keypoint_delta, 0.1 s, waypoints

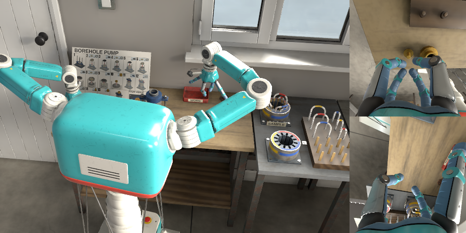R 167 1009 1373, 0 100 1, 61 -1 80, 28, tips 0 -21 124, 96 0 109, 0 21 123, -96 0 108. L -466 1159 1403, 0 100 -1, 79 0 62, 21, tips 0 22 121, 13 0 119, 0 -13 119, -13 0 119. Camera 1247, 1 65 76, 100 -2 0

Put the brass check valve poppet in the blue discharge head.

R501500499501500506495500499i500500500m500499500r500500500 L500500500491500493508500506t500495500i500500500m500500500r501500499
